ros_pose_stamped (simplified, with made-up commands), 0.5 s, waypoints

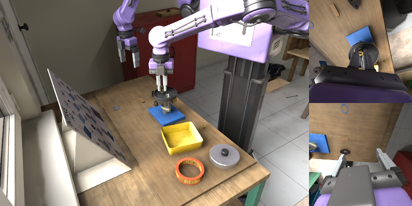R 415 -354 193, 0 0 -100, 0 -100 0, 94. L 436 -115 147, 0 0 -100, -63 78 0, 14. Base. Camera 1010 464 606, -56 -62 -55, -71 70 -6
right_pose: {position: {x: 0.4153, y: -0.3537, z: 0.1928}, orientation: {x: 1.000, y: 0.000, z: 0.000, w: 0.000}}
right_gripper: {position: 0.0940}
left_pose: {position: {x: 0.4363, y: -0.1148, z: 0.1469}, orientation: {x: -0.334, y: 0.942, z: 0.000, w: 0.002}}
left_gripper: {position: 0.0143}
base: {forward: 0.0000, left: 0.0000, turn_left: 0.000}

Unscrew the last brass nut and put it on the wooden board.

right_pose: {position: {x: 0.4154, y: -0.3539, z: 0.1925}, orientation: {x: 1.000, y: 0.000, z: 0.000, w: 0.000}}
left_pose: {position: {x: 0.4362, y: -0.1158, z: 0.1469}, orientation: {x: -0.835, y: 0.550, z: 0.002, w: 0.001}}
left_gripper: {position: 0.0002}
base: {forward: 0.0002, left: 0.0000, turn_left: 0.000}
